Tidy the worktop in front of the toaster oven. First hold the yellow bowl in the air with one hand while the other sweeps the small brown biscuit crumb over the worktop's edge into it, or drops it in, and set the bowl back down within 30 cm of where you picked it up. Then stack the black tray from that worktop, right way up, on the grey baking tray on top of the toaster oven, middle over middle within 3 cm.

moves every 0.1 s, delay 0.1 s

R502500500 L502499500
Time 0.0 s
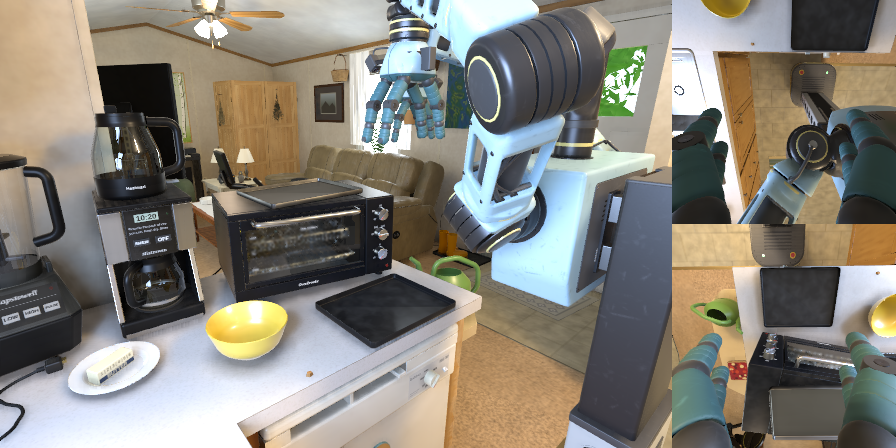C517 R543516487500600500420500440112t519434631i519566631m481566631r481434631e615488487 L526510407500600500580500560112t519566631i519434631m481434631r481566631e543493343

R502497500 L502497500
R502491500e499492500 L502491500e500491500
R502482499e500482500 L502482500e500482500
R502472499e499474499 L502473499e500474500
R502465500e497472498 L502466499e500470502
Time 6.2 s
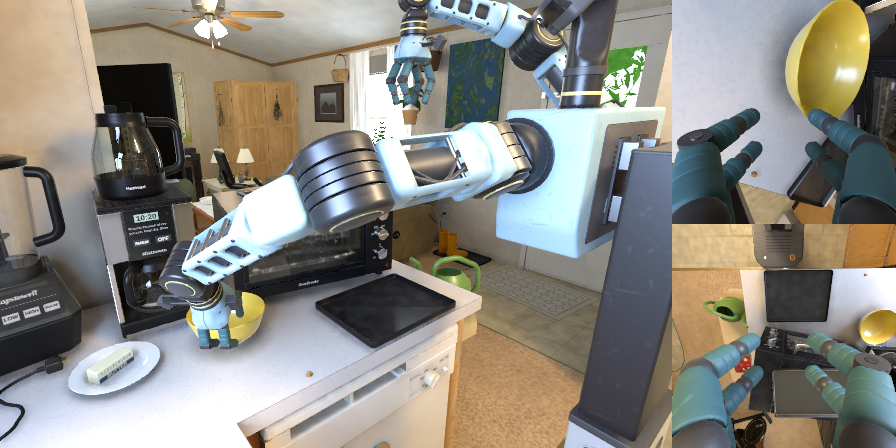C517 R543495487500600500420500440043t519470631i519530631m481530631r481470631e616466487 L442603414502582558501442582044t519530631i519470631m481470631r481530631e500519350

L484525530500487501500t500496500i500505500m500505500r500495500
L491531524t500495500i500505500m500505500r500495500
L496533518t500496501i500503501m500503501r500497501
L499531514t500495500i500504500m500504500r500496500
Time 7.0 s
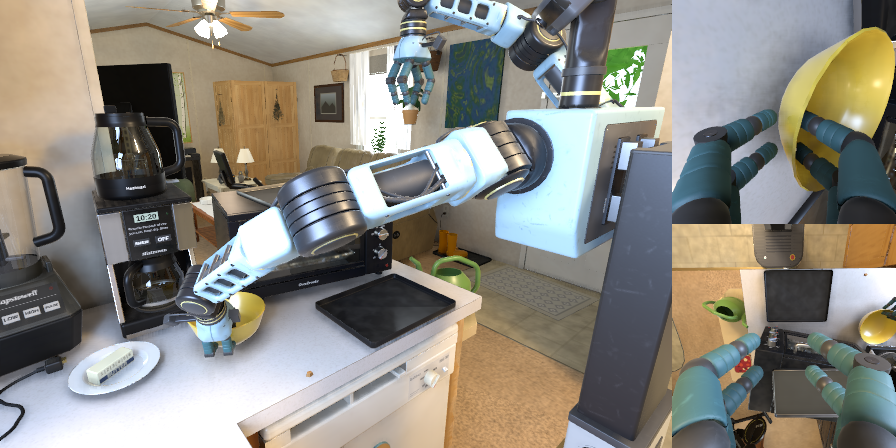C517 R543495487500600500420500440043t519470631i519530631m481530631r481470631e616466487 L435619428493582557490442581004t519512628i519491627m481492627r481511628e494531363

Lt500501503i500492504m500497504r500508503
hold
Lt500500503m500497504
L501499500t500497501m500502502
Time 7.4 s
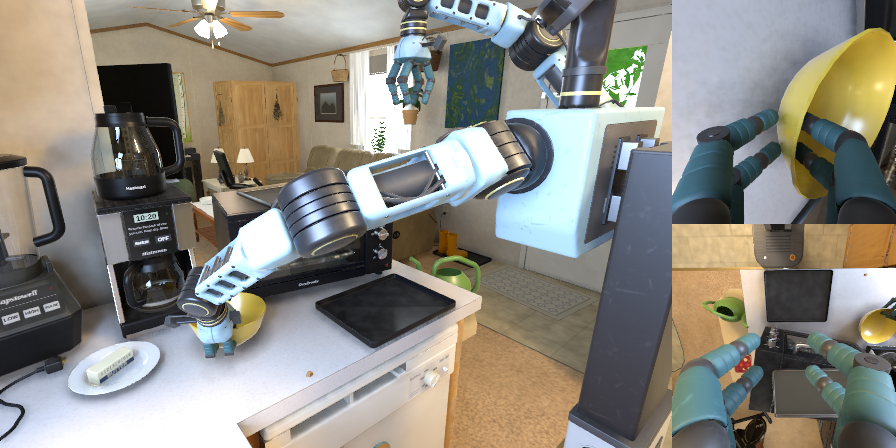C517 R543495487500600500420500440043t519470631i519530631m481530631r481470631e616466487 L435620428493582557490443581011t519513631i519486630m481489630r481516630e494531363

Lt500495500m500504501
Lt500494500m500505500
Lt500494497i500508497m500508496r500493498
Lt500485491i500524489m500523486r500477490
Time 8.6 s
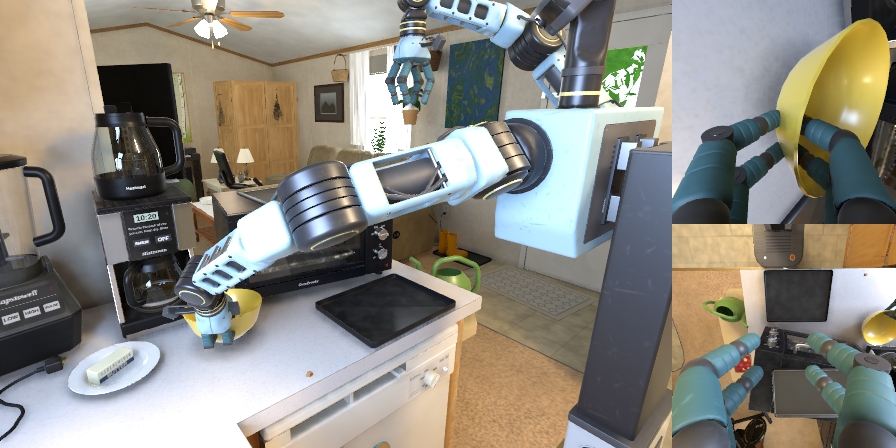C517 R543495487500600500420500440043t519470631i519530631m481530631r481470631e616466487 L435612428493582556490443582000t518506630i519492628m481496629r481511629e495527360

Lt501475483i500531477m500534472r500465474
Lt501474482i500533475m500536470r500464472
Li500532476m500535470
hold
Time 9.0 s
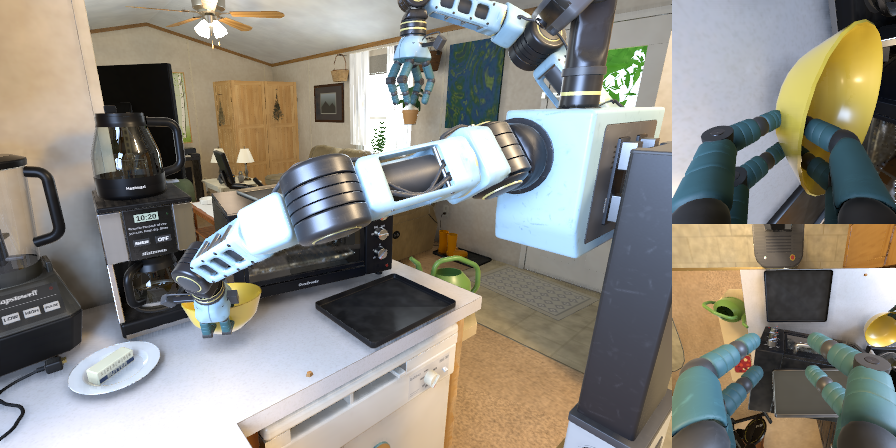C517 R543495487500600500420500440043t519470631i519530631m481530631r481470631e616466487 L435609428493582556490443582000t519506629i519493627m481496629r481511629e495526359

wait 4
L503498500
hold
Lm500535472r500463471
L502497499
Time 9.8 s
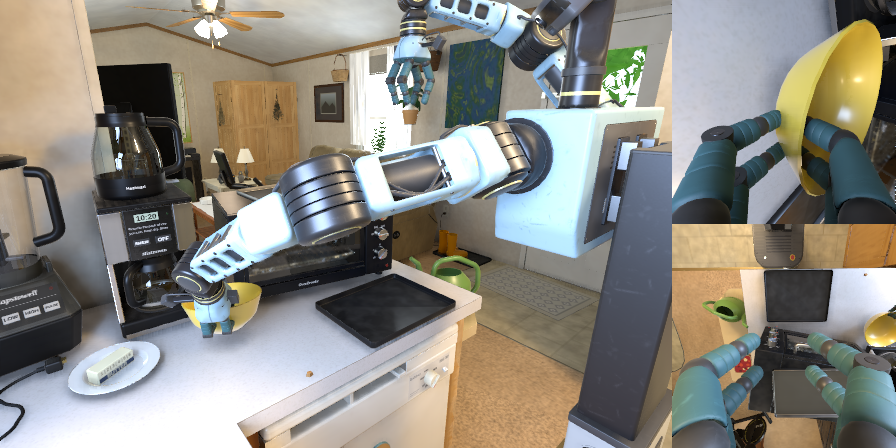C517 R543495487500600500420500440043t519470631i519530631m481530631r481470631e616466487 L435609428493582556490443582000t519506629i519493627m481496629r481511629e495526359

hold
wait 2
R499515494498500503500 L517497498502506500500
R496532489496500506500e508506520 L532497497503513501500
R493549482493499509500e510512532 L547497495503519501500
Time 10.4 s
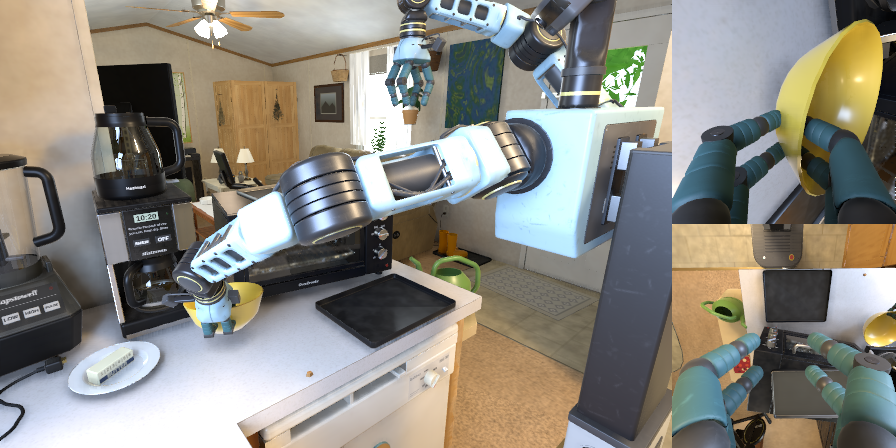C517 R542497487499600499420499440043t519470631i519530631m481530631r481470631e616466488 L437608427495582557493443582000t519506629i519493627m481496629r481511629e495526358

R492559479492499510500e509518537 L555496494503523501500
R490564476491499512500e507520535 L560496494503525501500t500475483m500534472r500463470
R489567475491499512500e504520530 L562496494504526500500
R488568474490499512500e501520525 L562496494504527500500
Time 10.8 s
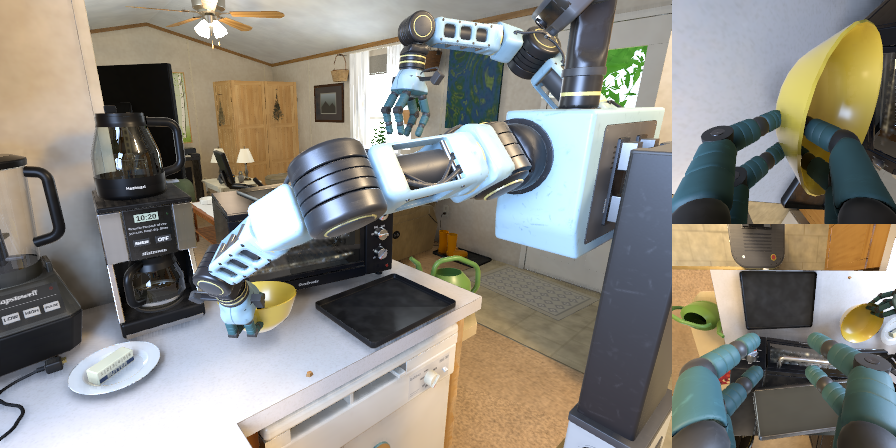C517 R538518479487599490421484440043t519470631i519530631m481530631r481470631e620471500 L456608425510580559515440579000t518506629i519493627m481496629r481511629e499520351

R488568474490499512500e498520522 L562496494504527500500
R488568474490499513500e495522520 L562496494504527500500
R488569475490499513500e492524517 L562496494503526500500
R489569475490498513500e488525514 L559496494503525500500
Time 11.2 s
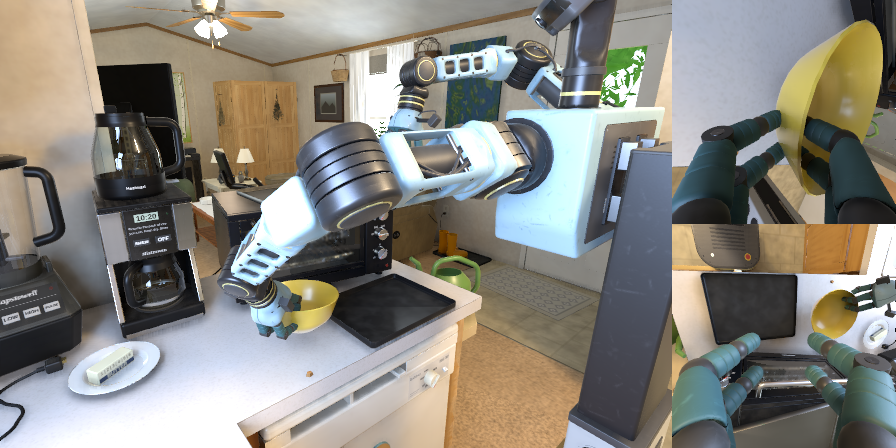C517 R533540471475595480425468442043t519470631i519530631m481530631r481470631e620477506 L475607423525579556537438569000t518506629i519493627m481496629r481511629e502517347

R489569475490499512500 L552496495503522500500m500534473r500463469e506497493
R488569475491499512500 L537497496502516500500e504501495
R488569474491499512500 Le502501498
R487567475492499511500
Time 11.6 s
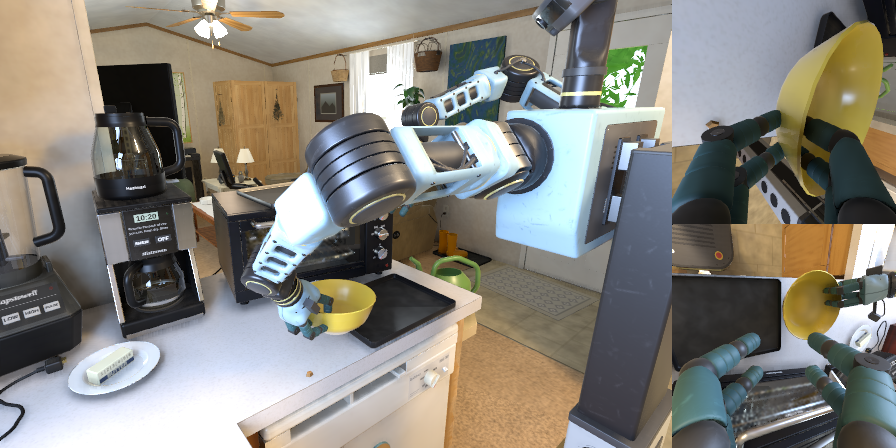C517 R528561463464589471431454445043t519470631i519530631m481530631r481470631e614485509 L488607422535578552550437560000t518506629i519493627m481496629r481511629e504516345

R488565477493499510500
R487563480494499508500 L503498500501501499500
R487559482
R488552485e471529485
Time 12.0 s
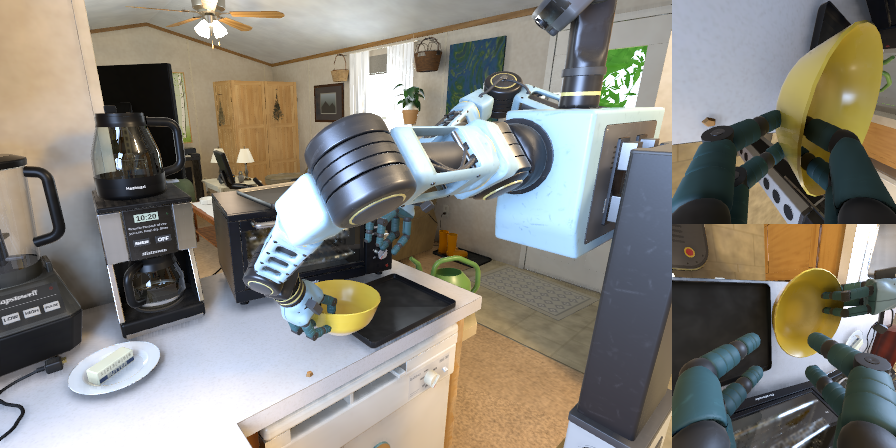C517 R523581457457583464435444448043t519470631i519530631m481530631r481470631e605496508 L489607422537578551550437559000t518506629i519493627m481496629r481511629e504515345

R490542488
R494528492500500502500 Lm500534474r500462468
R497515495
hold
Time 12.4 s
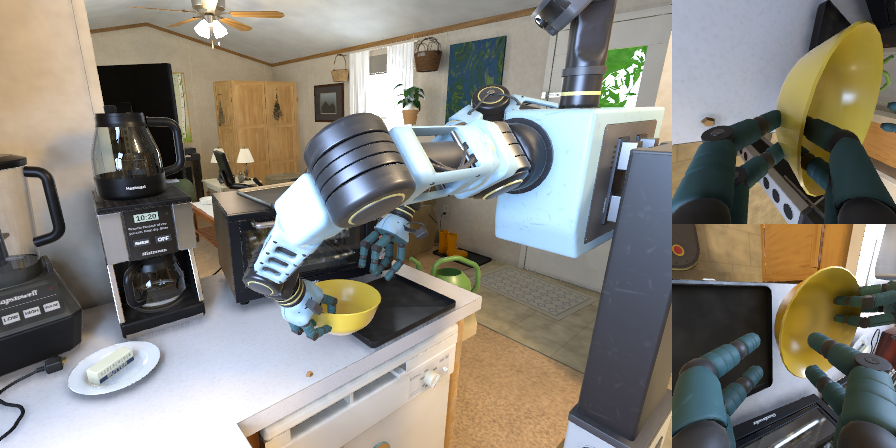C517 R520592453456582464436443448043t519470631i519530631m481530631r481470631e599502504 L489607422537577551550437559000t518506629i519493627m481496629r481511629e504515345

hold
hold
hold
hold
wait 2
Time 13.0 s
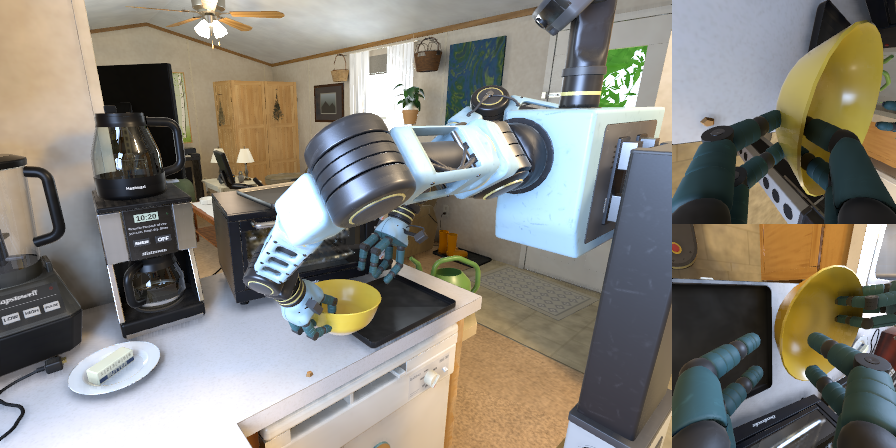C517 R520593453455582464437443448043t519470631i519530631m481530631r481470631e599502504 L489607422537577551550437559000t518506629i519493627m481496629r481511629e504515345

R501499500 L501499500
Li500532477r500462467
hold
R502499500
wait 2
R498509496t500502500i500496500m500496500r500504500 Lt500475484m500533475r500462466
R494519493t500510498i500484496m500484496r500516496
R491528490t500510500i500490500m500490500r500510500e487531493
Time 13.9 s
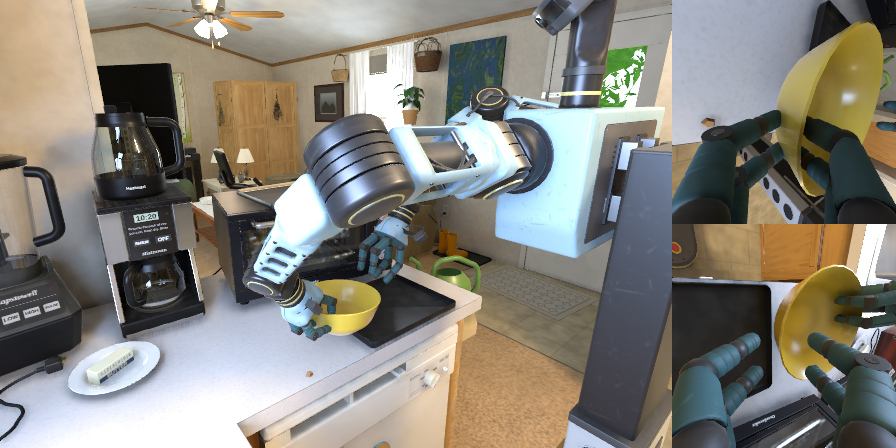C517 R520593453455582464437442448042t519471631i519529631m481529631r481471631e599502504 L489607422537577551550437559000t518506630i519493627m481496629r481511629e504516345

R490531490t500508498i500488497m500488497r500512497e488537494
R491530491t500518494i500475490m500475490r500525490e491539496
R493527493t500501500i500498500m500498500r500502500e493536496
R497518495t500509498i500487496m500487496r500513496
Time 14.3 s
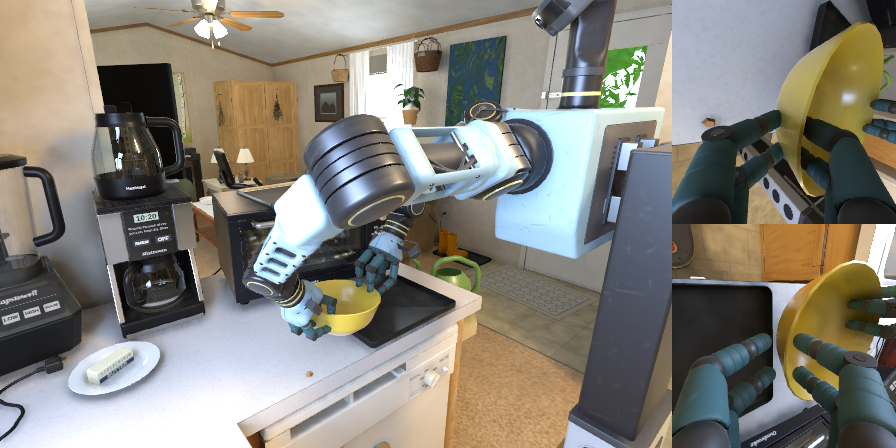C517 R516603450456582464437443448005t519488627i519509626m481508626r481492626e595515502 L489607422537578551550437559000t518507630i519493627m481496629r481511629e504516345

R499510496t500492504i500513505m500513505r500488505
Ri500513505m500514505
Rt500499503i500510505m500510505r500492504
Rt500503501i500503501m500503501r500497501
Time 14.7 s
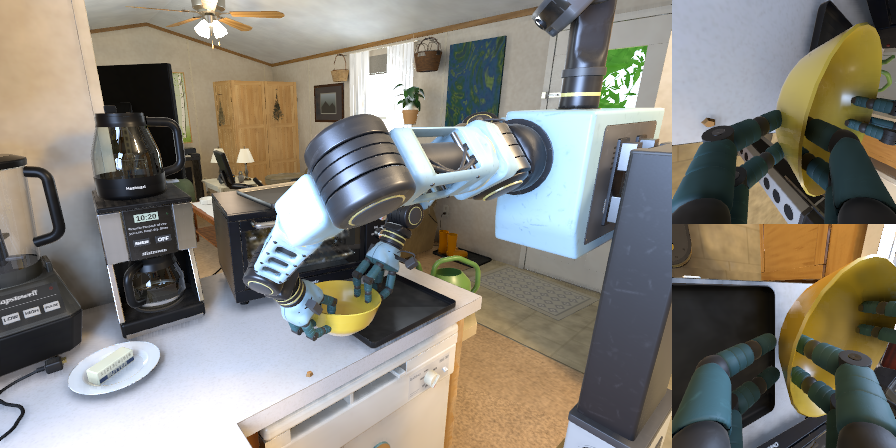C517 R515607449455582464437443448019t519482631i519518631m481518631r481483631e594518501 L489607422537578551551437559000t518507630i519493627m481496629r481511629e504516345

Rt500504500
Rt500505500
Rt500505500
Rt500505500i500499500
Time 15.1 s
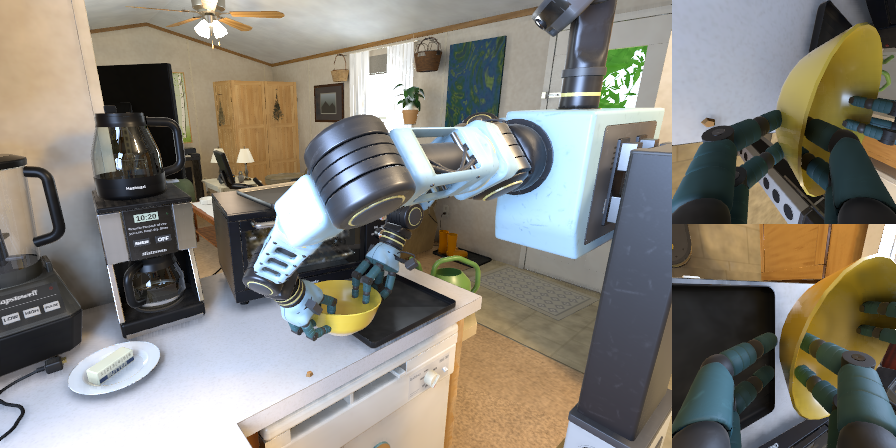C517 R515607449455582464437442448014t519488631i519519631m481518631r481482631e594518501 L489607422537578551550437559000t518507630i519493627m481496629r481511629e504516345

Rt500505500 Lm500533476r500462465
Rt500505500
Rt500504498i500493498m500493498r500507498
Rt500512493i500478491m500478491r500522491
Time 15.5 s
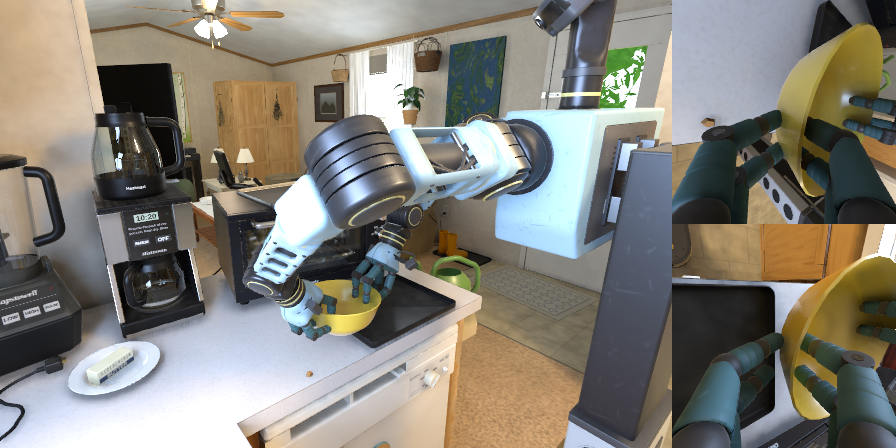C517 R515607449455582464437443448008t519494631i519518631m481518631r481482631e594518501 L489607422537577551550437559000t518507630i519493627m481496629r481511629e504516345

Rt500521486i500465480m500465480r500535480
Rt500525481i500461471m500462472r500537472
Ri500464472m500465474r500528479
Rt500524483i500464472
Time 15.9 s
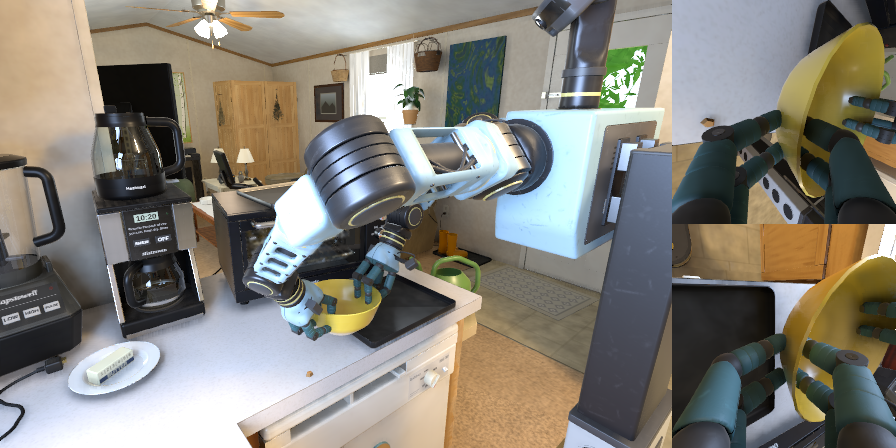C517 R515607449455582464437443448000t519497628i519511629m481510629r481497626e594518501 L489607422537577551550437559000t518507630i519493627m481496629r481510628e504516345

L501499499500500500500t501480488i500525484m499526483r500468475
Lt500493497i500509496m500509496r500488494
Lt500501500i500499500m500499500r500501500
Lt500503500i500497500m500497500r500503500
Lt500504500i500495500m500495500r500504500
Lt500517500i500482502m500480501r500516501
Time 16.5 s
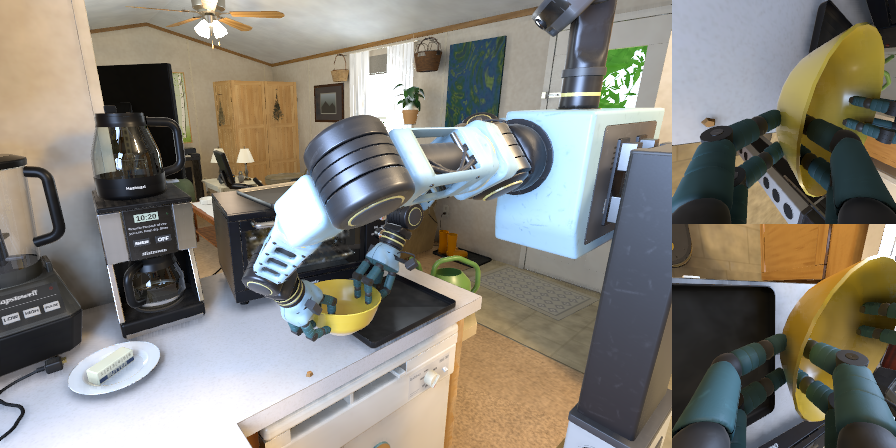C517 R515607449455582464437443448000t519497628i519511629m481510629r481496626e594518501 L489607422537577551550437559003t518510630i519490628m481493630r481514629e504516345

Li500479502m500477500
L502499500i500478501m500484500r500509501
Rt500523484i500462470m500465473r500526480 Lt500504500i500492501m500494500r500502501
R502498500 Li500502501m500500501
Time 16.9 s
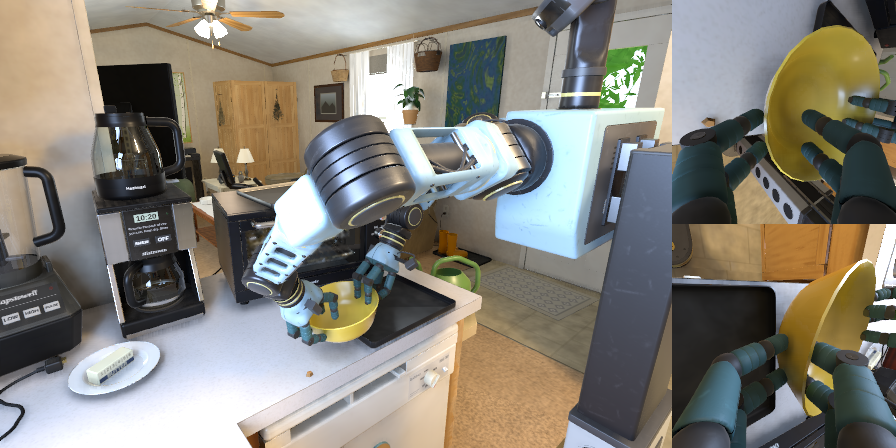C517 R515607449456582464436443448000t519498628i519511630m481510629r481497626e594518501 L489607422537577551550437559037t518525631i519471630m481474630r481527630e504516345

Li500506501
L502499500
L502498500
L500491497
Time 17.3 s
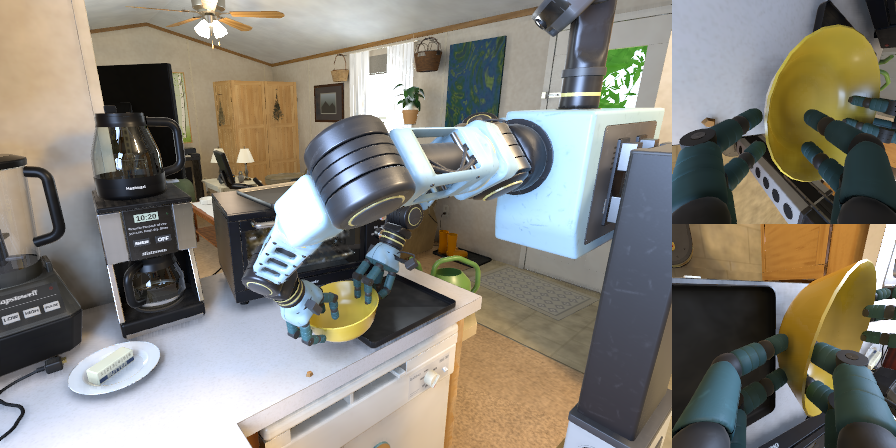C517 R515607449456582464436443448000t519498628i519511630m481510629r481497626e594518501 L489607422537577551550437559036t518526631i519473631m481474631r481526631e504516345

Rt500522485r500525482 L498482494
L496472491
L495466489
L495466489
